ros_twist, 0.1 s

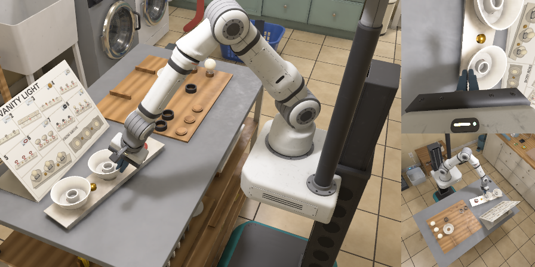R 527 321 84, 39 0 -92, 92 1 39, 3. Base. Camera -62 1081 1015, 29 -71 -64, -92 -40 2

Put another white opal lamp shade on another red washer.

twist: {linear: {x: 0.000, y: 0.000, z: -0.026}, angular: {x: 0.00, y: 0.00, z: 0.00}}
gripper: {position: 0.000}
cmd_vel: {linear: {x: 0.000, y: 0.000}, angular: {z: 0.00}}
